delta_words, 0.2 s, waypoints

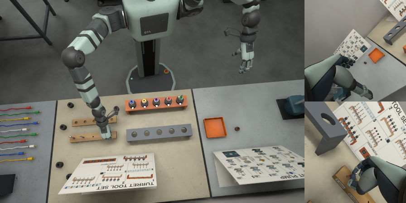R -254 1040 163, 0 100 1, 14 0 -99, 0, tips 15 30 90, 16 44 91, 5 37 60, -9 34 53. L 412 732 461, 0 100 0, -23 0 97, 81, tips 13 10 103, 18 -89 104, 3 -89 105, -11 -90 102. Base. Camera 1087, 0 94 34, 100 0 0

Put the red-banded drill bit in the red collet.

R up 12t500502499i500497499m500500498r500500499 L right 0 B500500500
